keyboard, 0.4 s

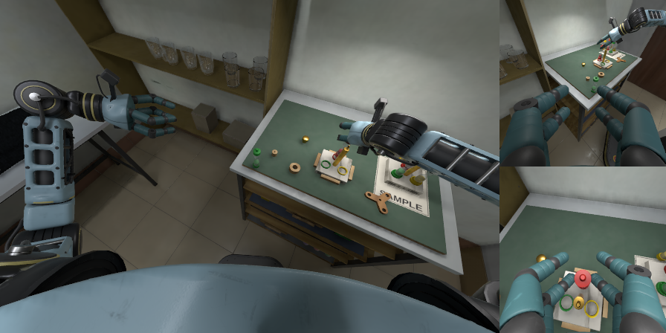R 335 401 381, 20 70 68, 96 0 -28, 38, tips 18 -27 131, 19 27 131, -19 18 132, -19 -18 132. L -214 303 349, 88 41 25, 30 -5 -95, 39, tips 19 28 131, 19 -27 131, -19 -27 131, -19 27 131. Base. Camera 552, 0 84 54, 100 0 0

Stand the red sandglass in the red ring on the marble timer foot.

R> d2 f8 k1 j1 x1 L> x1
